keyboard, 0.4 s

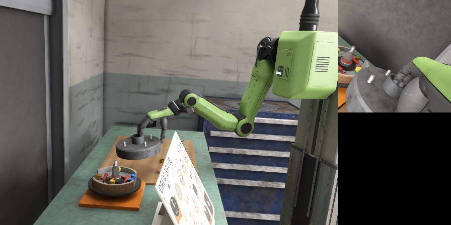R -53 389 1239, -27 96 -6, -95 -27 -18, 72, tips 14 -4 124, 22 83 126, 8 83 126, -10 44 56. Base. Camera 1380, 1 22 97, 100 -6 0

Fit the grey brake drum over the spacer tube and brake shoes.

> a2 r6 s7 q1 j1 x14
